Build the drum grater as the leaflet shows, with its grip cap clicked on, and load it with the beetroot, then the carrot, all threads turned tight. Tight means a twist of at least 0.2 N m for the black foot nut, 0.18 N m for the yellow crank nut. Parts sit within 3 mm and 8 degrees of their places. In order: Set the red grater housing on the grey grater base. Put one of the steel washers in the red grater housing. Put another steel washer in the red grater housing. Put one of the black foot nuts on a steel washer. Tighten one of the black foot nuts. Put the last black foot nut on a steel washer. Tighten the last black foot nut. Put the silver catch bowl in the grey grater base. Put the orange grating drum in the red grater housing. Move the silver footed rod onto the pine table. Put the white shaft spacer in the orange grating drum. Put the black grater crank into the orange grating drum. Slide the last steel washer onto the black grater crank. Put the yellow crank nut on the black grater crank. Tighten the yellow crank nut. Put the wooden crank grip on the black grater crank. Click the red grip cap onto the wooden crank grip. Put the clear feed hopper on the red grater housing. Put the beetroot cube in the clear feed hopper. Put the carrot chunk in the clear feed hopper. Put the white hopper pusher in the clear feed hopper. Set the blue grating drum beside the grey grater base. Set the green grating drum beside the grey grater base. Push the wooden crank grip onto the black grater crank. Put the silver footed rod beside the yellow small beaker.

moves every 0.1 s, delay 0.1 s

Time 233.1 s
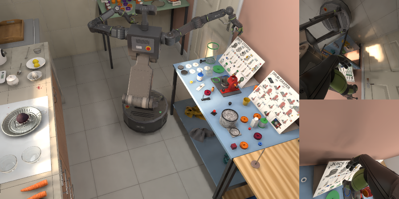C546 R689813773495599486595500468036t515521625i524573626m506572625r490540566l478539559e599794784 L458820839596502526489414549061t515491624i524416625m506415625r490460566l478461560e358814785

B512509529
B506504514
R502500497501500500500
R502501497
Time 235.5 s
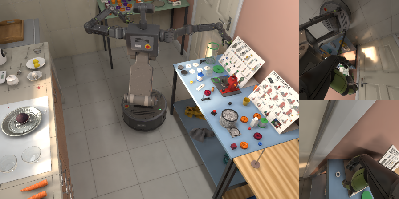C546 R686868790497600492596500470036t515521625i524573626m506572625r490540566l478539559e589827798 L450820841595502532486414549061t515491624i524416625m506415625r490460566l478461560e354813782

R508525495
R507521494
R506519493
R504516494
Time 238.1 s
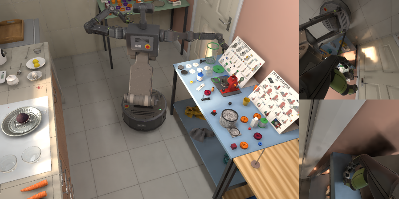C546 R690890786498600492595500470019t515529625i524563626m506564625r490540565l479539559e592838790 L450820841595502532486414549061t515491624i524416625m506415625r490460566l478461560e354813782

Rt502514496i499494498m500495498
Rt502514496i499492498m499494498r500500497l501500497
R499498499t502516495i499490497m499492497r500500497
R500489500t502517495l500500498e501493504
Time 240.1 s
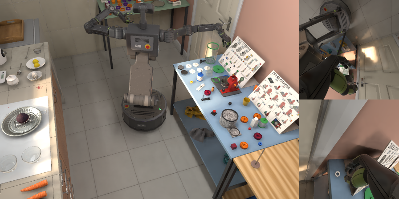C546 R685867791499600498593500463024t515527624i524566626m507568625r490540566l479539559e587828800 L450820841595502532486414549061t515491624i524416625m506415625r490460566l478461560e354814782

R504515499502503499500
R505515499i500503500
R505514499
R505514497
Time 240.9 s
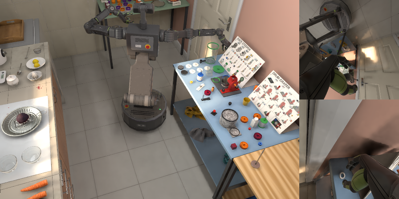C546 R689881789500600500592500460036t515522624i524572625m507572625r490540566l479539559e591834794 L451820841595502532486414549061t515491624i524416625m506415625r490460566l478461560e354814782

R501502499
hold
hold
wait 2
R499512499
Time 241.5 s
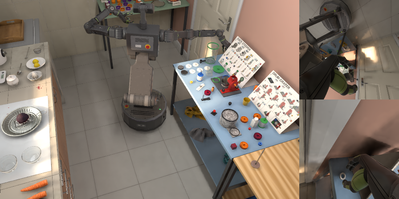C546 R690881789500600500592500460036t515522624i524572625m507572625r490540566l479539559e591834793 L451820841595502532486414549061t515491624i524416625m506415625r490460566l478461560e354814782

R499523499
R499523499
R499514499
R499506499
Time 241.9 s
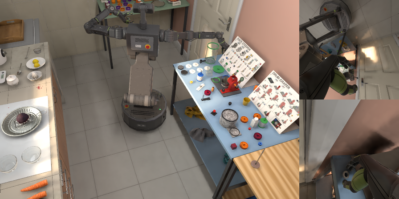C546 R690890789500600500592500460036t515522624i524572625m507572625r490540566l479539559e591838791 L451820841595502532486414549061t515491624i524416625m506415625r490460566l478461560e354814782

hold
hold
hold
Rt500505500i500495500m500495500
R500499499
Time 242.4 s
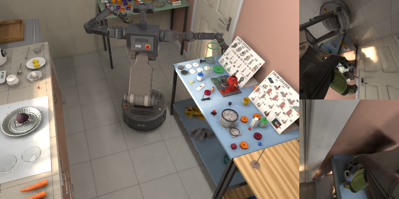C546 R690891789500600500592500460034t515522624i524571625m507571625r490540566l479539559e591838791 L450820841595502532486414549061t515491624i524416625m506415625r490460566l478461560e354814782

Ri500495500m500495500
Rt500504500i500495500m500495500
Rt500504500i500495500m500495500
Rt500504500i500495500m500495500
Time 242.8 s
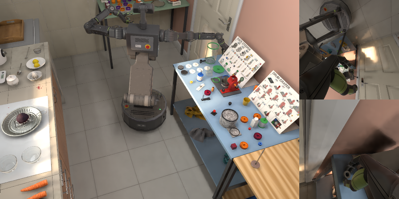C546 R690891789500600500592500460023t515527624i524564626m507564625r490540566l479539559e591838791 L450820841595502532486414549061t515491624i524416625m506415625r490460566l478461560e354814782

Rt500505500i500494500m500495500
Rt499500500i500494500m500500499
Rt500507498i499497499m500497498
Rt501514496i499496497m499494497r500500497l500501498
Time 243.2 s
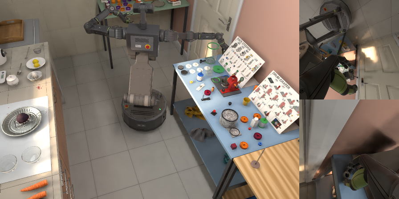C546 R690891789500600500592500460020t514526625i524561626m507563625r490540566l479539559e591838791 L450820841595502532486414549061t515491624i524416625m506415625r490460566l478461560e354814782

Rt503520494i498494497m499492497l501500497
Rt503518495i499492497r500500497l501500497
Rt502517495r500500497l501501498
Rr500500497l501500498
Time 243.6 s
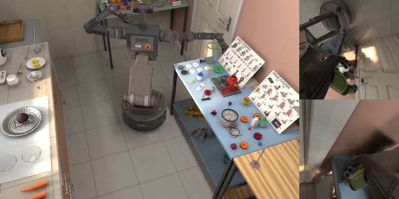C546 R690891789500600500592500460018t515529624i524562625m506562625r490540562l479539556e591838791 L450820841595502532486414549061t515491624i524416625m506415625r490460566l478461560e354814782

Rr500500497l500500498
hold
Rr500501497l500500498
hold
hold
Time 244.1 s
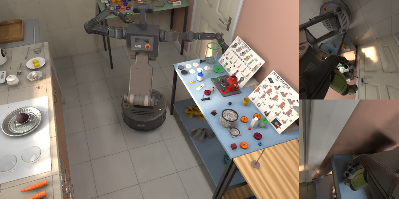C546 R690891789500600500592500460018t515529624i524562625m506562625r491541558l479539553e591838791 L450820841595502532486414549061t515491624i524416625m506415625r490460566l478461560e354814782

R500493499i498491497r499501498l500501499
R500487499
R500479499e500489506
R499476500r500502499l500501499e499486508
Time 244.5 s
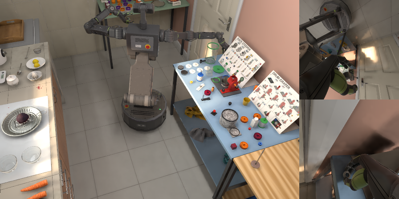C546 R690886789500600500592500460018t515529624i524562625m506562625r490541556l478540552e591836792 L451820841595502532486414549061t515491624i524416625m506415625r490460566l478461560e354814782

R499483500
hold
hold
hold
hold
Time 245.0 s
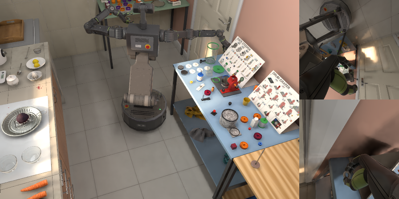C546 R690882789500600500592500460018t515529624i524562625m506562625r490543556l478541551e591834793 L451820841595502532486414549061t515491624i524416625m506415625r490460566l478461560e354814782

R492481503
R486464506
R485456505
R487456501
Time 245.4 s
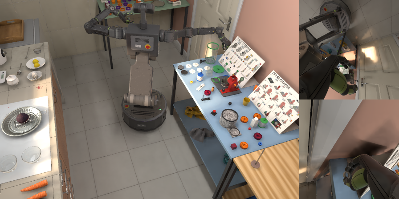C546 R686870791500600500592500460018t515529624i524562625m506562625r490543556l478541551e588829799 L451820841595502532486414549061t515491624i524416625m506415625r490460566l478461560e354814782

R493456499
R497456499
R500455498e505473502
R499454499
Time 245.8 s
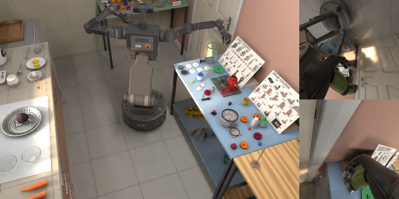C546 R684851790500600500592500460018t515529624i524562625m506562625r490543556l478541551e588820801 L451820841595502532486414549061t515491624i524416625m506415625r490460566l478461560e354814782

R497452499
R494451498
R490449496
R487447495
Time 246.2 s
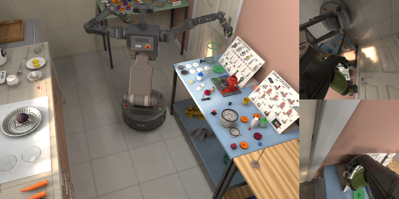C546 R682830790500600500592500460018t515529624i524562625m506562625r490543556l478541551e588808802 L451820841595502532486414549061t515491624i524416625m506415625r490460566l478461560e354814782

R486447495e497467501
R487451494
R491468496
R496489498500500501500
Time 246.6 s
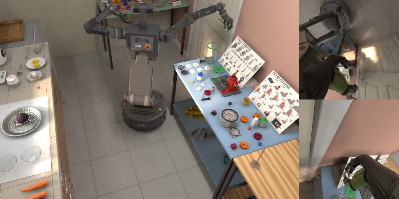C546 R677811788501600500592499460018t515529624i524562625m506562625r490543556l478541551e587797802 L450820841595502532486414549061t515491624i524416625m506415625r490460566l478461560e354814782

R500499500
hold
hold
B499500499
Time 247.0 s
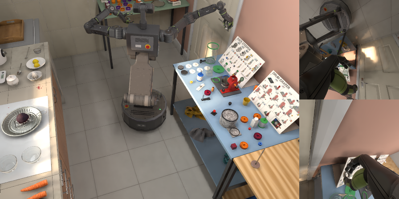C546 R677811788500600500592500460018t515529624i524562625m506562625r490543556l478541551e587797801 L451820841595502532486414549061t515491624i524416625m506415625r490460566l478461560e354814782

B495497492
B487491477
B477485461
B468481447
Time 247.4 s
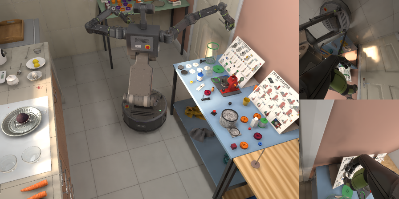C546 R682811771500600499589500455018t515529624i524562625m506562625r490543556l478541551e594797789 L459821838597502525489414550061t515491624i524416625m506415625r490460566l479461560e360813784

B462478437
B459476431
B458475430
B459476433
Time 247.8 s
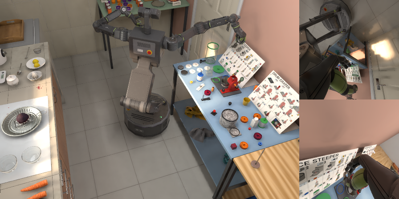C546 R693811710499600500578501438018t515529624i524562625m506562625r490543556l478541551e610797747 L488820820600502506499414550061t515491624i524416625m506415625r490460566l478461560e379813789

B463479439
B470483450
B479487463
B488492479
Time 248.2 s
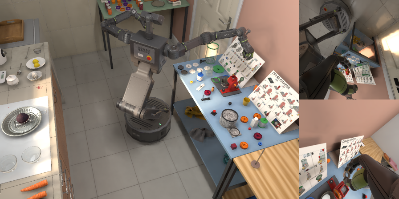C546 R692811663500600501568501426018t515529624i524562625m506562625r490543556l478541551e615797713 L506820803600502490507414550061t515491624i524416625m506415625r490460566l478461560e394814790

B495496490
B496492487
B491483472
B485473455
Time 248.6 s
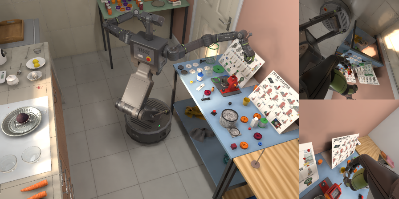C546 R691810652500600499564499423018t515529624i524562625m506562625r490543556l478541551e618797702 L513821801599502485509414550061t515491624i524416625m506415625r490460566l478461560e402814791

R502503489501501500500 B479465443
B476459435
B474457431
Ri498490497m500493498l500501500 B474458430
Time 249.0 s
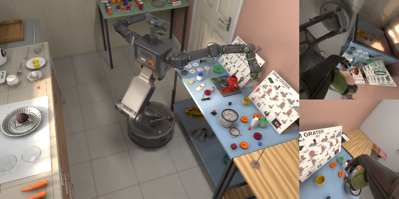C546 R689812595500600500548500412018t515529624i524562625m506562625r490543556l478541551e626797661 L542820775594503467519414547061t515491624i524416625m506415625r490460566l478461560e429813789

B476461434
B480466443
B484473455
B489482470
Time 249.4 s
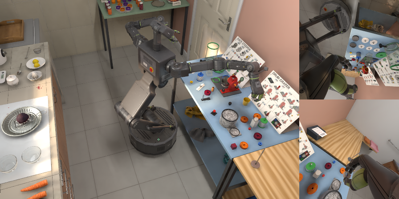C546 R676812547500600500532500405018t515529624i524562625m506562625r490543556l478542551e625797623 L563820750587503451527414543061t515491624i524416625m506415625r490460566l478461560e454814783

B495491485
B499494491
R500498504 B501487482
B500476465
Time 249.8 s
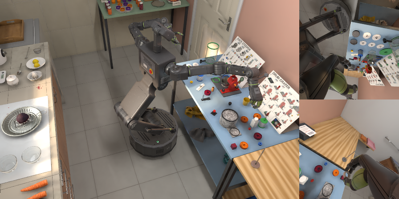C546 R671810537500600499527499404018t515529624i524561625m506562625r490543556l478542551e625797613 L567820745585502447528414542061t515491624i524416625m506415625r490460566l478461560e462813780

B499465450
B498457439
B498451432
B498450430
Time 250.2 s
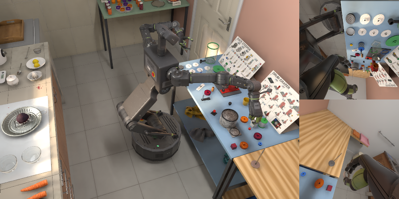C546 R658812493500600500510500401018t515529624i524562625m506562625r490543556l478542551e625797577 L592820716574503433535414536061t515491624i524416625m506415625r490460566l478461560e493814772

B498452432
B497457437
B498463447
B499472459
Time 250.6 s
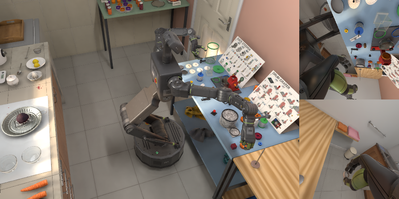C546 R634812451500600500491500400018t515529624i524562625m506562625r490543556l478542551e618797541 L611820682560503420542414529061t515491624i524416625m506415625r490460566l478461560e524813756

B500482474
hold
hold
hold
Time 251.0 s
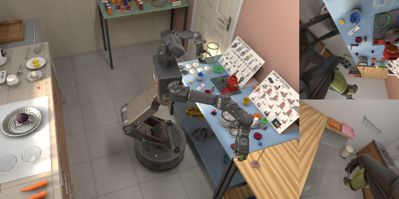C546 R627811442500600500487500401018t515529624i524562625m506562625r490543556l478542551e615797533 L615820674557502418543414527061t515491624i524416625m506415625r490460566l478461560e531813751

hold
hold
hold
hold
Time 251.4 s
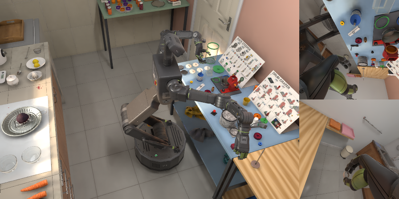C546 R627811442500600500487500401018t515529624i524562625m506562625r490543556l478542551e615797532 L615820674557502418543414527061t515491624i524416625m506415625r490460566l478461560e532814751

hold
hold
R508489497493495499500 Lt500505500i500495500m500495500
R517481493487491498500
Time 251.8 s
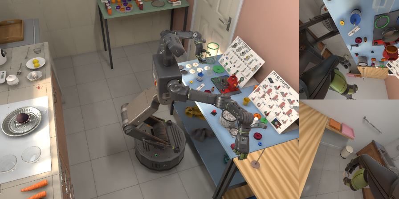C546 R629810441501600496489496401018t515529624i524562625m506562625r490543556l478542551e615797533 L615820674557502418543414527063t515492624i524415625m507414625r490460566l478461560e532814751

R521478493484489498500
R520477494484489497500
R520475495484489497500
R520474496483489498500
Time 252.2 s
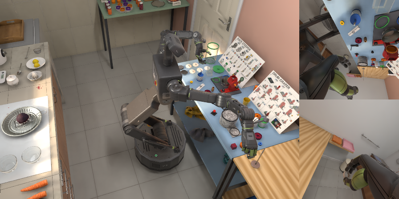C546 R638800438507596474505474404018t515529624i524562625m506562625r490543556l478542551e617798537 L615820675557502418543414527070t515496624i524411625m507411625r490460566l478461560e532814751

R519473498483490499500
R520472500483491499500
R520471502483491499500
R519470504482491499500
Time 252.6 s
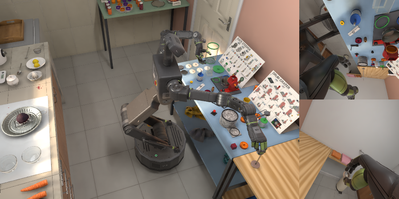C546 R648788437513587452518450415018t515529624i524562625m506562625r490543556l478542551e619800540 L615820675557502418543414527070t515496624i524411625m507411625r490460566l478461560e532814751

R518469507482491499500e504504513
R518469509482492500500
R518468511482493500500
R518469513482493500500
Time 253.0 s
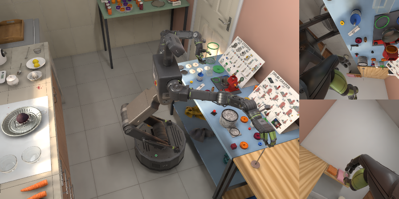C546 R656774440521571433526430434018t515529624i524562625m506562625r490543556l478542551e620802545 L615820675557502418543414527070t515496624i524411625m507411625r490460566l478461560e532814751

R518468516482493500500
R518468518481493500500
R517468520481494500500
R516469522481495501500
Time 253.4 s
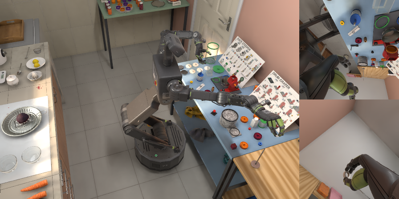C546 R665760447528550418532415459018t515529624i524562625m506562625r490543556l478542551e621806547 L615820675557502418543414527070t515496624i524411625m507411625r490460566l478461560e532814751

R516469525481495501500
R515470527481495500500
R515471529481495500500
R515472531481496501500
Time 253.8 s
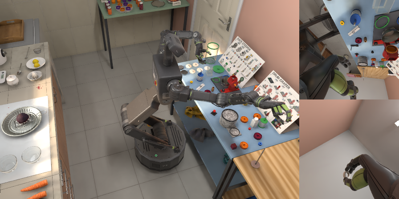C546 R672747458534526409534407486018t515529624i524562625m506562625r490543556l478542551e621812548 L615820675557502418543414527070t515496624i524411625m507411625r490460566l478461560e532814751

R514473534481497501500
R513474536481497500500
R512476538481497500500
R512477539480497500500
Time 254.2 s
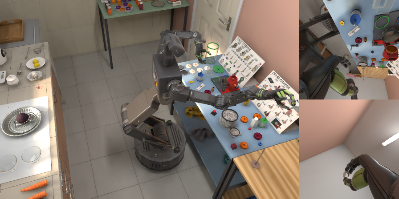C546 R678735474537500407535408514018t515529624i524562625m506562625r490543556l478542551e620817547 L615820675557502418543414527070t515496624i524411625m507411625r490460566l478461560e532814751

R511479541480498500500
R511481543480499500500
R511483545481499500500
R510485546481499499500
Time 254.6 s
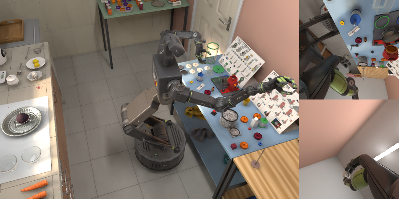C546 R683726493539473412535416541018t515529624i524562625m506562625r490543556l478542551e620821546 L615820675557502418543414527070t515496624i524411625m507411625r490460566l478461560e532814751

R509488548480499499500
R509490549480500499500
R508493549481501499500
R507495551481501499500
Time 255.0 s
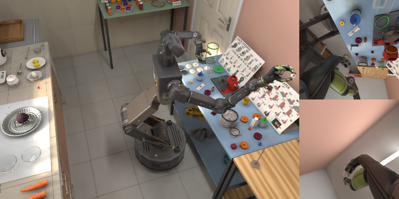C546 R687721515538448423533430563018t515529624i524562625m506562625r490543556l478542551e619824547 L615820675557502418543414527070t515496624i524411625m507411625r490460566l478461560e532814751

R507498551480501498500
R506500551480501498500
R506504551481501498500
R505506551481502498500
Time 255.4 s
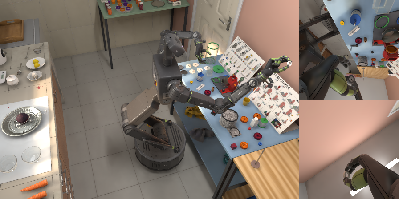C546 R690720538535427441533450580018t515529624i524562625m506562625r490543556l478542551e619827549 L615820675557502418543414527070t515496624i524411625m507411625r490460566l478461560e532814751

R505509552481502497500
R504512551481502497500
R503515550481503497500
R502517549481503496500
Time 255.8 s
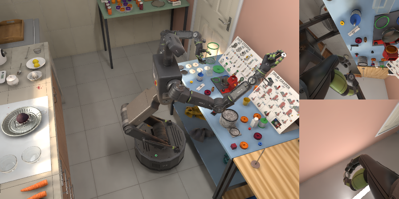C546 R692725562529412462535473590018t515529624i524562625m506562625r490543556l478542551e619831553 L615820675557502418543414527070t515496624i524411625m507411625r490460566l478461560e532814751

R502520548481502496500
R502523547481502496500
R501525545481503495500
R501527544481503495500
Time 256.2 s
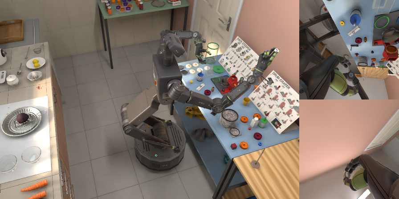C546 R692735584521403488538497593018t515529624i524562625m506562625r490543556l478542551e618835557 L615820675557502418543414527070t515496624i524411625m507411625r490460566l478461560e532814751

R501530543481502495500
R500531541481502495500
R499534539482502495500
R499536536482502494500
